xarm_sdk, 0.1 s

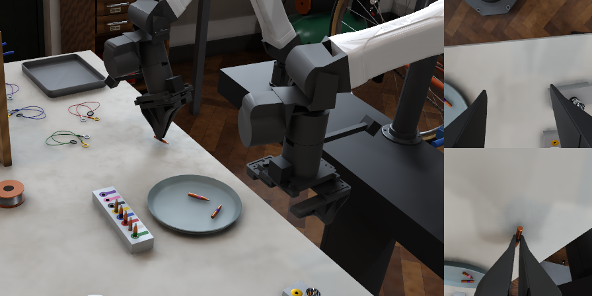R 436 -226 21, -15 42 -90, -93 -36 -2, 5. L 382 197 113, -6 -2 -100, -7 100 -1, 75. Camera 973 768 686, -49 -70 -52, -85 52 11
right.set_servo_cartesian([435.6, -225.7, 21.4, -179.0, 26.4, -68.6])
right.set_gripper_position(58)
left.set_servo_cartesian([382.2, 197.2, 113.3, -179.2, -3.5, -176.1])
left.set_gripper_position(850)

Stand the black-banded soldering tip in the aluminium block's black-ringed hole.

right.set_servo_cartesian([433.7, -231.0, 13.7, -179.0, 26.6, -68.7])
right.set_gripper_position(194)
left.set_servo_cartesian([382.3, 197.4, 113.3, -179.2, -3.5, -176.1])
